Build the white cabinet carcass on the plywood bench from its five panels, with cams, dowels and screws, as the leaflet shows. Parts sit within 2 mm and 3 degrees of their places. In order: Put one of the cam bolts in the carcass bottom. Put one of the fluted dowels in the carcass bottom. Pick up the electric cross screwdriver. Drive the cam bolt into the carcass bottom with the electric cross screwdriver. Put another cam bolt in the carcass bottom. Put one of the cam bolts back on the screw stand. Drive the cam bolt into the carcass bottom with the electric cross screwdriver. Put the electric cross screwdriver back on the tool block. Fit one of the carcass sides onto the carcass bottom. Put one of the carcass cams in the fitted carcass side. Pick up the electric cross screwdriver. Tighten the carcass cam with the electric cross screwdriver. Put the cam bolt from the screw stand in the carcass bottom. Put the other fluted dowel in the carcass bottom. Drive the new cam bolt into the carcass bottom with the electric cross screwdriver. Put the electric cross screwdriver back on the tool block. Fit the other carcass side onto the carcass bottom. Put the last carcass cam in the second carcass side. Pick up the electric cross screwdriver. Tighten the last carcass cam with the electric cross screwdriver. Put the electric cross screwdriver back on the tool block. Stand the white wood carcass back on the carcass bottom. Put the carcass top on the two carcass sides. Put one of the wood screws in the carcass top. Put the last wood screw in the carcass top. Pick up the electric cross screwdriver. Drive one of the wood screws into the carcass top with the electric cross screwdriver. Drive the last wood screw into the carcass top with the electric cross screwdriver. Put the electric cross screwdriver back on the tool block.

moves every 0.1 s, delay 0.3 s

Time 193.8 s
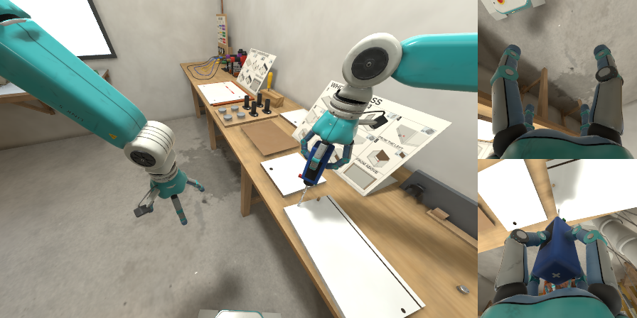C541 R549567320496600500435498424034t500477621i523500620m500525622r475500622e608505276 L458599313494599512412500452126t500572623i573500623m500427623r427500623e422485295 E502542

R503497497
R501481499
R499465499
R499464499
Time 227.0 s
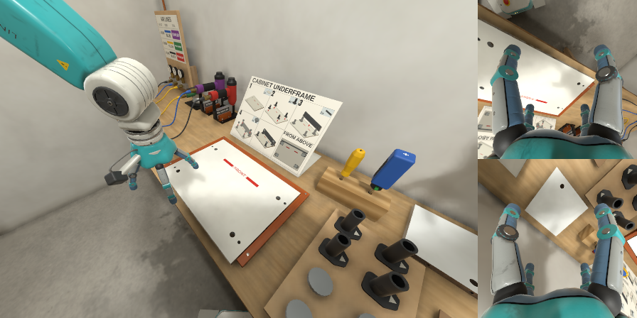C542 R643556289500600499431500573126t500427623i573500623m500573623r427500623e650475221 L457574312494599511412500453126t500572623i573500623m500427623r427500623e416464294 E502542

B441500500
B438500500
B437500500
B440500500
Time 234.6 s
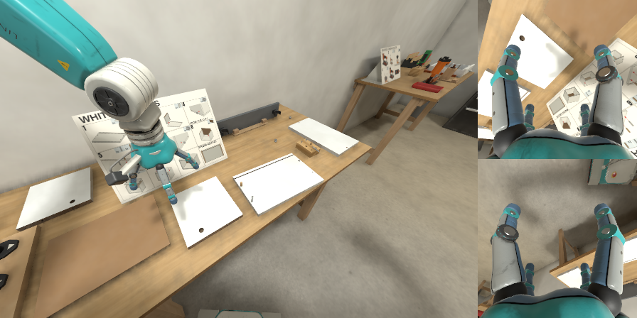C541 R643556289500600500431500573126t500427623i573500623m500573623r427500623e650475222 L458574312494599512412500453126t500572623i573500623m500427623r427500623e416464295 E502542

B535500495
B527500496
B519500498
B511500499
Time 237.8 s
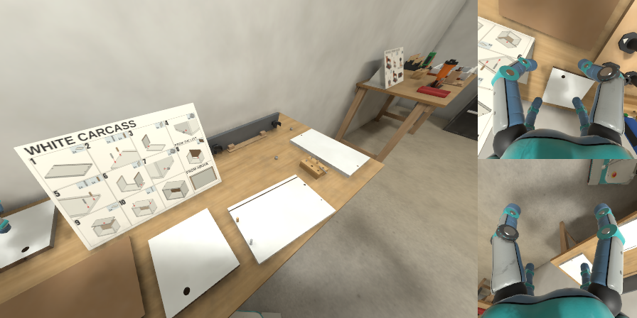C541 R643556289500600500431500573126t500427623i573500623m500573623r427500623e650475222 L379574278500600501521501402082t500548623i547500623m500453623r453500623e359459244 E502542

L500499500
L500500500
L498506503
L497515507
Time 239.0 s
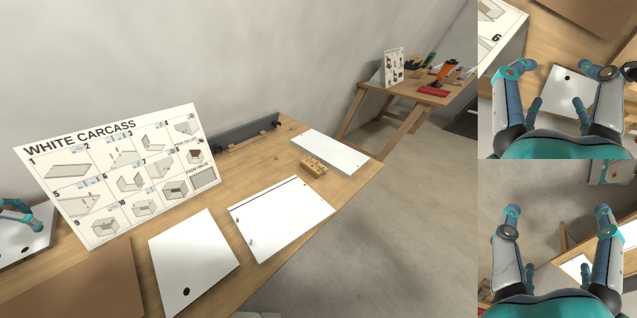C541 R643556289500600500431500573126t500427623i573500623m500573623r427500623e650475222 L373595286500600500526500403082t500548623i548500623m500452623r453500623e364476256 E502542

hold
hold
hold
hold
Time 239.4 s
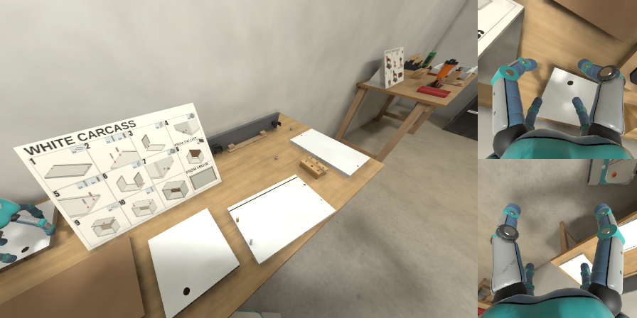C541 R643556289500600500431500573126t500427623i573500623m500573623r427500623e650475222 L372601287500600500526500403082t500548623i548500623m500452623r453500623e366481259 E502542

hold
L500499500
hold
L500499500
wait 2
L501506500
L501513500501500500500
L501519501e509519508
L500523501
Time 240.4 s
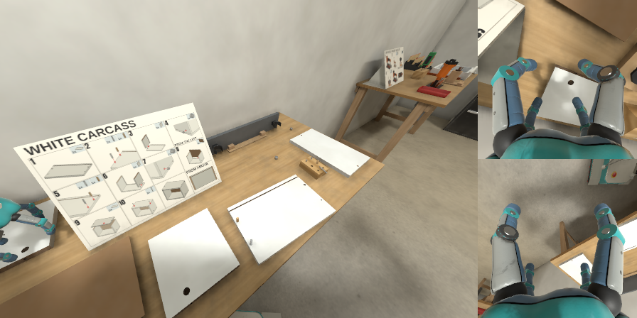C541 R643556289500600500431500573126t500427623i573500623m500573623r427500623e650475222 L372602287500600500526500403082t500548623i548500623m500452623r453500623e366481259 E502542

L500522501
L500518499
L500512499
L500508500
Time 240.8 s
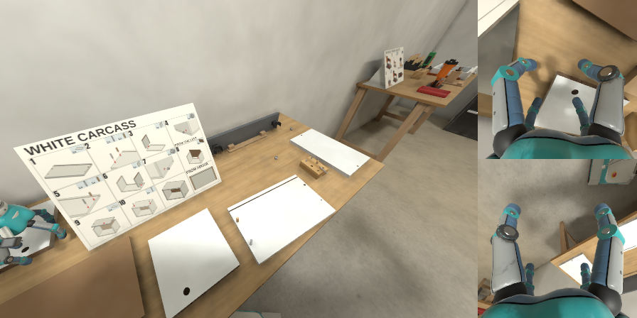C541 R643556289500600500431500573126t500427623i573500623m500573623r427500623e650475222 L373611288500600500526500403082t500548623i548500623m500452623r453500623e369489261 E502542

L500506500
L500504500
hold
L500500499
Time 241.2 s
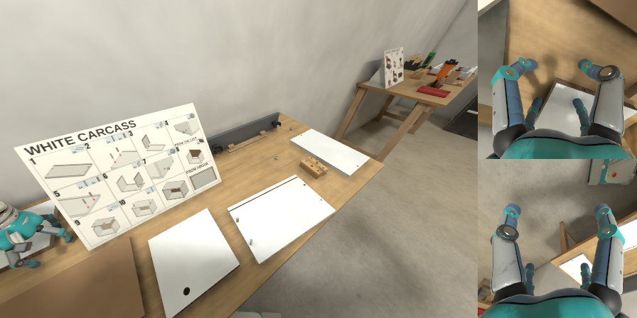C541 R643556289500600500431500573126t500427623i573500623m500573623r427500623e650475222 L373617288500600500526500404082t500548623i548500623m500452623r452500623e371495261 E502542

hold
L500499499
Lt500496500i496500500m500504500
Lt500495500i495500500m500505500
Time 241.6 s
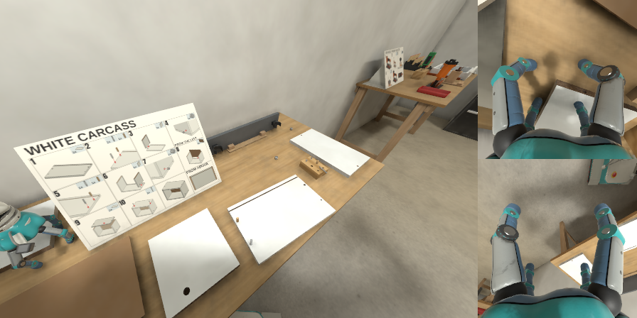C541 R643556289500600500431500573126t500427623i573500623m500573623r427500623e650475222 L373618288500600500526500404082t500548623i548500623m500452623r452500623e371496261 E502542

Lt500495500i495500500m500505500
Lt500495500i495500500m500505500
Lt500495500i495500500m500505500
Lt500495500i495500500m500505500
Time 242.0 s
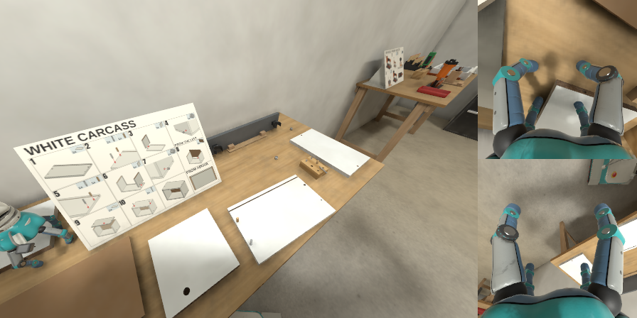C541 R643556289500600500431500573126t500427623i573500623m500573623r427500623e650475222 L373618288500600500526500403075t500544623i544500623m500456623r452500623e372496261 E502542

Lt500495500i495500500m500505500
Lt500495500i495500500m500505500
Lt500495500i495500500m500505500
Lt500494500i495500500m500505500
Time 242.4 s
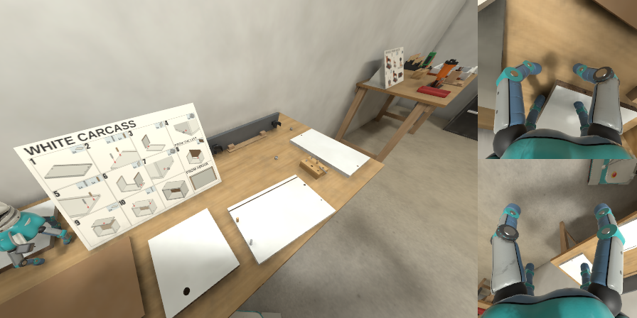C541 R643556289500600500431500573126t500427623i573500623m500573623r427500623e650475222 L373618288500600500526500404064t500539623i539500623m500461623r452500623e371496261 E502542

Lt500494500i495500500m500505500
Lt500494500i495500500m500505500
Lt500494500i495500500m500505500
Lt500494500i495500500m500505500
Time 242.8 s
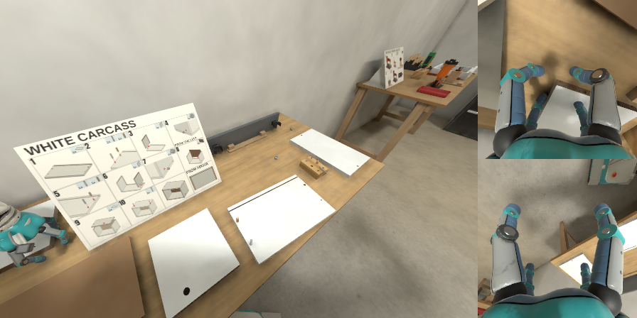C541 R643556289500600500431500573126t500427623i573500623m500573623r427500623e650475222 L373618288500600500526500404052t500532623i534500623m500466623r452500623e371496261 E502542

Lt500494500i495500500m500505500
Lt500494500i495500500m500505500
Lt500494500i495500500m500505500
Lt500494500i495500500m500505500
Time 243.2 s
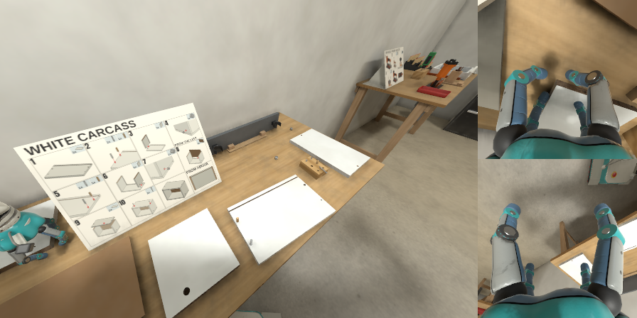C541 R643556289500600500431500573126t500427623i573500623m500573623r427500623e650475222 L373618288500600500526500404039t500525623i528500623m500472623r452500623e371496261 E502542

Lt500494500i495500500m500505500
Lt500494500i495500500m500506500
Lt500494500i495500500m500506500
Lt500494500i495500500m500507499
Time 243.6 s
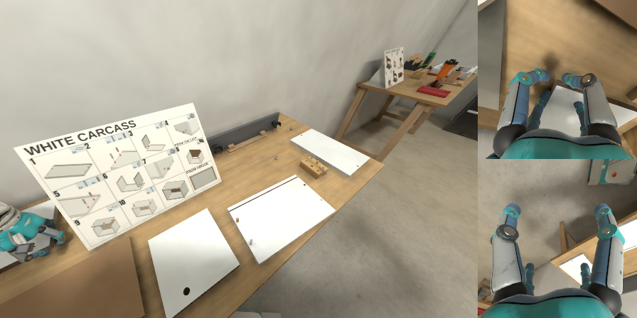C541 R643556289500600500431500573126t500427623i573500623m500573623r427500623e650475222 L373618288500600500526500404028t500517624i523500623m500476624r452500623e371496261 E502542

Lt500494500i495500500m500508499
Lt500499499i495500500m500508499
Li495500500m500508499
Li494500500m500509498r501500500
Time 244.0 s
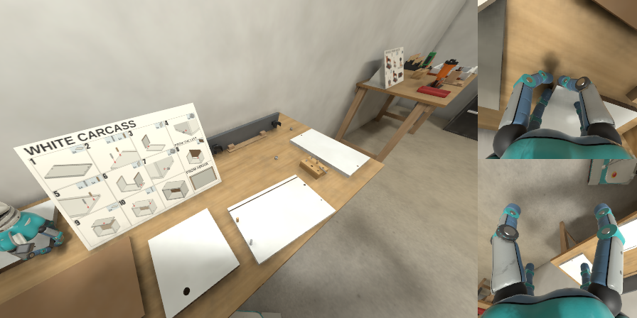C541 R643556289500600500431500573126t500427623i573500623m500573623r427500623e650475222 L373618288500600500526500404018t500511624i517500623m500479624r451500623e371496261 E502542

Li494500500m500509498r501500500
Li494500499m500509498r501500500
Li494500499m500509498r501500500
Li494500499m500509498r501500500
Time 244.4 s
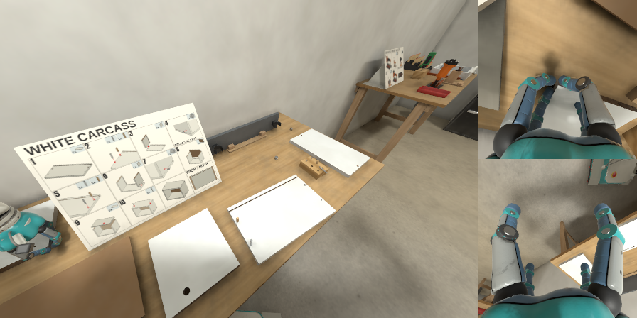C541 R643556289500600500431500573126t500427623i573500623m500573623r427500623e650475222 L373618288500600500526500404015t500512624i512500624m500483625r450500623e371496260 E502542

Li495500500m500510498r501500500
Lm500509498r501500500
L500499500t500492496i489500494m500515492r514500500
Lt500476483i469500471m500535470r542500489
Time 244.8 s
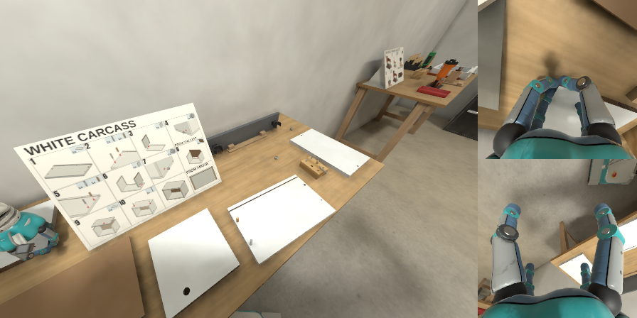C541 R643556289500600500431500573126t500427623i573500623m500573623r427500623e650475222 L373618288500600500526500404011t500512624i506500623m500488625r448500623e371496260 E502542

Lt500466468i460500445m500544444r561500470
Lt500466465i460500438m500543436r565500462
Lt500468467i461500440m500542438
Lt500470470i461500442m500542439r564500464
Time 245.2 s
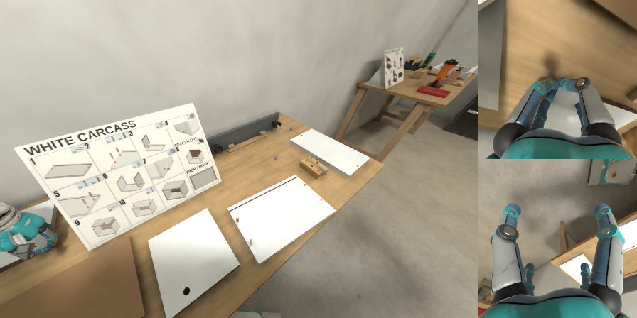C541 R643556289500600500431500573126t500427623i573500623m500573623r427500623e650475222 L373618288500600500526500404002t500508621i502500622m500493623r449500623e372497260 E502542

Lt500472472m500542440
Lt500473475i462500446m500541445r562500468
Lt499477481i464500456m500539455r557499476
Lt499479483i465500460m500538458r554499479
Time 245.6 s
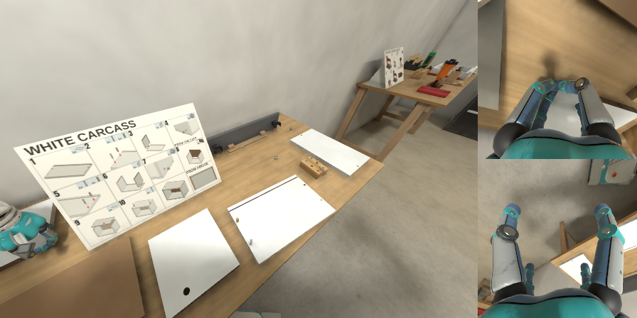C541 R643556289500600500431500573126t500427623i573500623m500573623r427500623e650475222 L372618288499600500526501404000t500505619i501500621m500494622r449500622e372496261 E502542

Lt499480485i467500463m500537462r552499482
Rt500509500i491500500m500492500r509500500 L501496499t499479483i465500460m500538458r554498479
Rt500512500i488500500m500488500r512500500 L501492498t499480485i467500463m500537462r553498481
Rt500511500i488500500m500489500r511500500 L501485499t499481485r554498480
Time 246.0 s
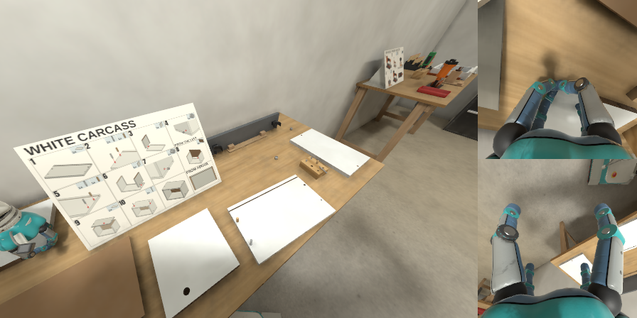C541 R643556289500600500431500573126t500427623i573500623m500573623r427500623e650475222 L373618288499600500526501404000t500505620i501500621m500494622r449500622e372496261 E502542

Rt500508499i489500499m500490499r510500499 L500478499t499481485r554497479
Rt500506500i489500500m500489500r511500500 L501473499t499478481i464500456m500539454r558497474
Rt500505500i488500500m500489500r511500500 L500472499t499475478i462500449m500541447r562497468
Rt500506500i487500500m500488500r512500500 L500472500t498473474i461500442m500542440r565498461
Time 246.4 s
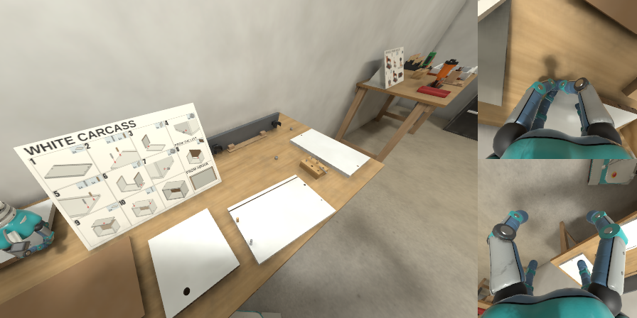C541 R643556289500600500431500573108t500439623i560500623m500561624r439500623e650475222 L373614288500600501526501403000t500505620i501500621m500494622r448500623e371493261 E502542

Rt500507500i490500500m500489500r511500500 L499471500t498473475r564497463
Rt500508500i495500500m500495500r505500500 L501471500500499501500t500471470r564497463
Rt500508500i497500500m500496500r504500500 L504472500500497501500r564497463
Rt500504500i499500500m500499500r501500500 L512472500499493499500i461500441r564497463
